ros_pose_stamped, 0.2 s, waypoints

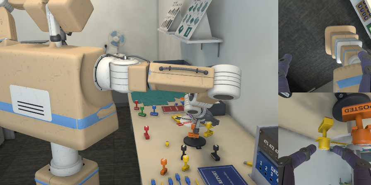R 474 -421 135, 78 -5 -63, 7 100 1, 31, tips 0 -25 146, 0 24 146. L 266 248 413, 0 0 -100, 0 -100 0, 126, tips 0 75 146, 0 -74 147. Base. Camera -649 -728 635, 82 49 -29, 50 -86 -3
right_pose: {position: {x: 0.4743, y: -0.4206, z: 0.1348}, orientation: {x: 0.034, y: 0.902, z: -0.013, w: 0.431}}
right_gripper: {position: 0.0315}
right_thumb: {thumb_x: 0.0000, thumb_y: -0.0245, thumb_z: 0.1459}
right_index: {index_x: 0.0000, index_y: 0.0236, index_z: 0.1465}
left_pose: {position: {x: 0.2656, y: 0.2482, z: 0.4125}, orientation: {x: -1.000, y: 0.000, z: 0.001, w: 0.001}}
left_gripper: {position: 0.1261}
left_thumb: {thumb_x: 0.0000, thumb_y: 0.0746, thumb_z: 0.1460}
left_index: {index_x: 0.0000, index_y: -0.0740, index_z: 0.1466}
base: {forward: 0.0000, left: 0.0000, turn_left: 0.000}

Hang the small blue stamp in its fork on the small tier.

right_pose: {position: {x: 0.4578, y: -0.4197, z: 0.1482}, orientation: {x: 0.034, y: 0.902, z: -0.013, w: 0.431}}
right_gripper: {position: 0.0319}
right_thumb: {thumb_x: 0.0000, thumb_y: -0.0251, thumb_z: 0.1459}
right_index: {index_x: 0.0000, index_y: 0.0246, index_z: 0.1465}
left_pose: {position: {x: 0.2653, y: 0.2483, z: 0.4127}, orientation: {x: -1.000, y: 0.000, z: 0.001, w: 0.000}}
base: {forward: -0.0001, left: -0.0001, turn_left: 0.000}
